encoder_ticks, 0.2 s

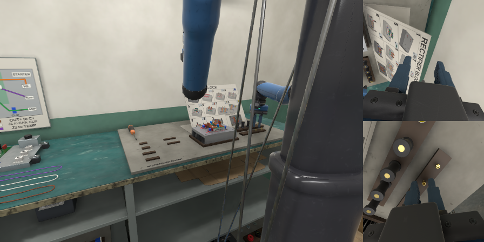R joints -3 23 72 0 -94 25, 574 -193 61, 0 0 -100, -38 -92 0, 19. L joints 0 28 119 0 -114 111, 610 216 369, 54 0 -84, 78 36 51, 46. Torso joints 832. Base. Camera -429 287 386, 96 -3 -28, -3 -100 -1
2019,2307,2864,2048,974,2332,19,2046,2365,3396,2044,755,3311,46,832,0,0,2048

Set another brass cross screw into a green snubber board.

2019,2309,2862,2048,974,2331,19,2046,2366,3396,2044,755,3311,46,832,0,0,2048
